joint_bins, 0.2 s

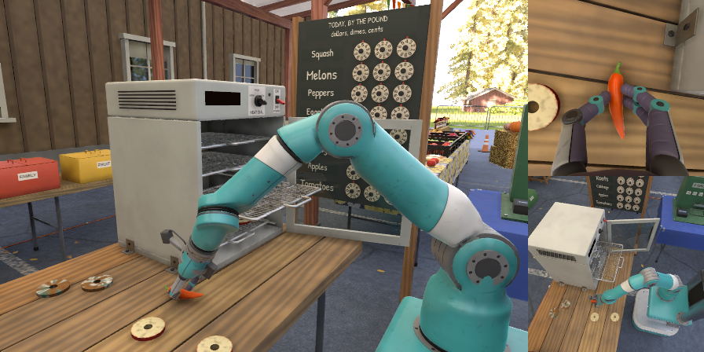R joints -26 41 93 -46 26 130, 564 185 732, 52 -2 -86, 19 -97 14, 12, tips 0 -13 122, 10 13 123, -10 14 123. Torso joints 371. Camera 48 627 1125, 55 -81 -21, -82 -57 1

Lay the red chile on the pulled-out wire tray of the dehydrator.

127 112 136 130 133 120 0 128 127 128 128 130 128 128 129 128 128
